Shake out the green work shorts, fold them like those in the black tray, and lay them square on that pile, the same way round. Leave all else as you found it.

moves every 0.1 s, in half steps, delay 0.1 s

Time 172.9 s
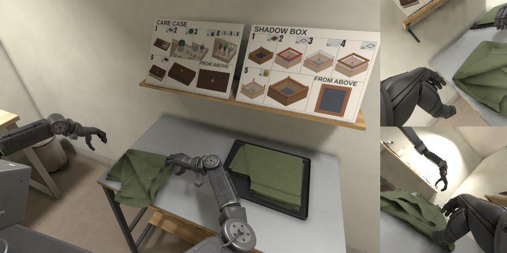C537 R475676408444579524427439532042t513512604i518567605m503567605r489567602l477569592e522651320 L390662437514599495438505422048t512491604i518431605m503430605r490430602l477428592e317621367

hold
hold
hold
hold
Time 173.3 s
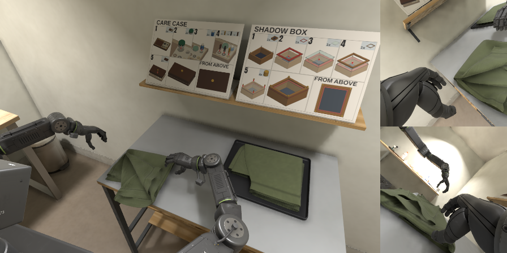C537 R475677409443579523427439529042t513512604i518567605m503567605r489567602l477569592e521651321 L390662437514599495438505422048t512491604i518431605m503430605r490430602l477428592e317621367

R490500485499500504500
R481502471501500506500e505528474
R471502460503500508500
R467504458505500511500
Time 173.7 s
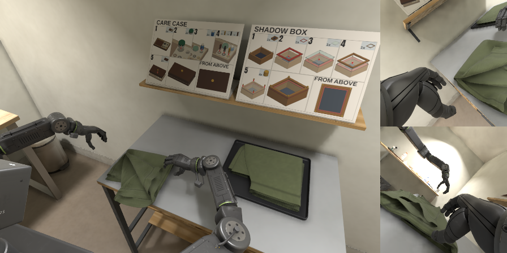C537 R473677406441577524428437529042t513512604i518567605m503567605r489567602l477569592e522654318 L390662437514599495438505422048t512491604i518431605m503430605r490430602l477428592e318621367

R463504459504500513500
R458506464506500513500
R453506472506500515500
R452508480506500515500
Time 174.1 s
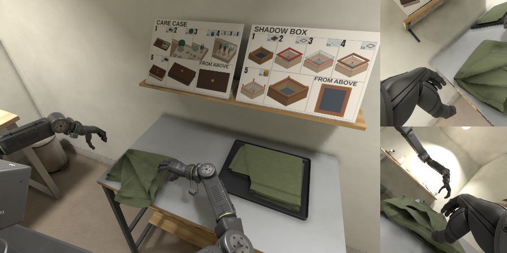C537 R466678400436572526433431527042t513512604i518567605m503567605r489567602l477569592e523659312 L390662437514599495438505422048t512491604i518431605m503430605r490430602l477428592e318621367

R450508494e476536501
R449510504503500506500
R446510513
R447508518
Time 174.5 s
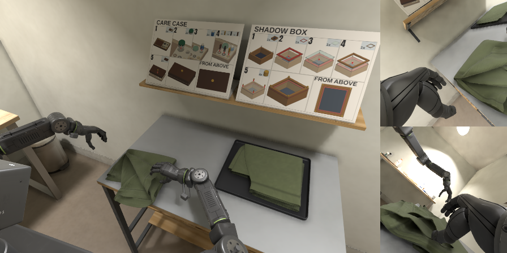C537 R457680401433569528437427526042t513512604i518567605m503567605r489567602l477569592e519664313 L390662437514599495438505422048t512491604i518431605m503430605r490430602l477428592e318621367

R449506518
R456504517
R462504515
R466502514
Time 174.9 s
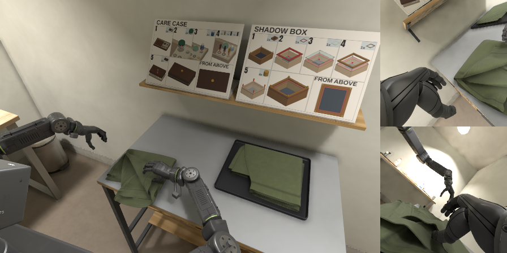C537 R449681404433568528437427526042t513512604i518567605m503567605r489567602l477569592e515666317 L390662437514599495438505422048t512491604i518431605m503430605r490430602l477428592e318621367

R477500509
hold
hold
hold
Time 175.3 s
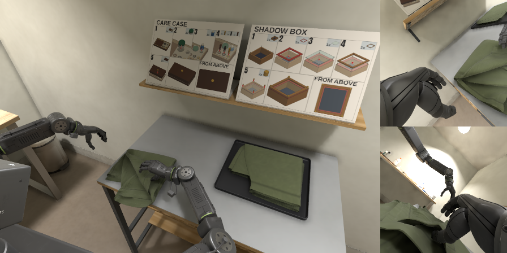C537 R446681405433568528437427526042t513512604i518567605m503567605r489567602l477569592e513666319 L390662437514599495438505422048t512491604i518431605m503430605r490430602l477428592e318621367

hold
R501498506
R500498514
R501496520
R503496525
R504496529
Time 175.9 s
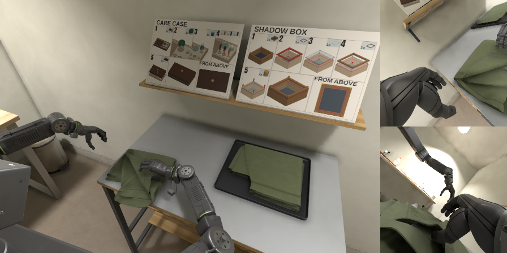C537 R447681408433568528437427526042t513512604i518567605m503567605r489567602l477569592e511666321 L390662437514599495438505422048t512491604i518431605m503430605r490430602l477428592e318621367

R504496531e478486531
R506496531t499500500e478484529
R506494529e480484528
R509494523
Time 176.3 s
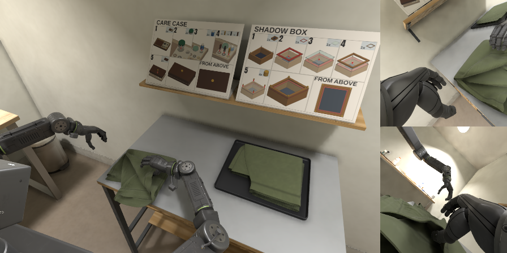C537 R447681413433568528437427526042t513512604i518567605m503567605r489567602l477569592e508663326 L390662437514599495438505422048t512491604i518431605m503430605r490430602l477428592e318621367

R508494519
R506496513
hold
hold
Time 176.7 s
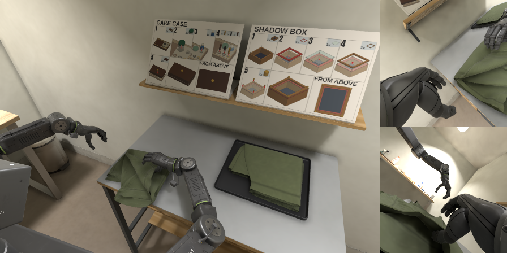C537 R448680417433568528437427526043t512512604i518567605m503567605r489567602l477569592e506662328 L390662437514599495438505422048t512491604i518431605m503430605r490430602l477428592e318621367

hold
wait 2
R502500496t500502500i500498500m500498500r501497500l500499500
Rt500504500m500499500r501494500l500494500
R502500496t501510499i500495500m500498500r500494500
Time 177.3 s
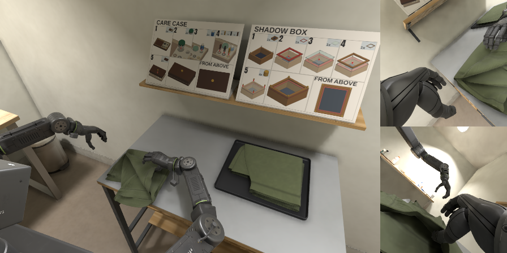C537 R448680417433568528437427526040t513513604i518565605m503565605r490565602l477567592e506662328 L390662437514599495438505422048t512491604i518431605m503430605r490430602l477428592e318621367

R502500496t500504500m500496500l500497500
R504500497t500504500i500495500m500495500r500497500l500497500
R504500497t499502500i500496500m500495500r500495500l500496500
R504500497t500503500i500496500m500495500l500496500
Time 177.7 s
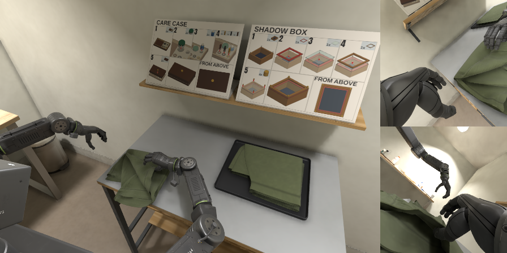C537 R449681417433568528437427526029t513519604i518560605m503561605r490559602l477561592e506662328 L390662437514599495438505422048t512491604i518431605m503430605r490430602l477428592e318621367

R502500496t500503500i500496500m500495500r500495500l500495500
R502500496t500503500i500496500m500495500l500496500
R502500496t500504500i500496500m500495500r500495500l500495500
R502500496t500504500i500496500m500495500l500496500
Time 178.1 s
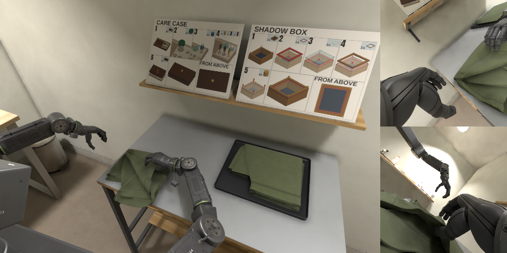C537 R449681417433568528437427526020t513522604i518555605m503555605r489554602l477556592e506662328 L390662437514599495438505422048t512491604i518431605m503430605r490430602l477428592e318621367

R502502496t500504500i500496500m500495500r500495500l500494500
R502502496t500504500i500496500m500495500l500496500
Rt500504500i500495500m500495500r500495500l500495500
R502500496t500504500i500495500m500495500r500494500l500494500
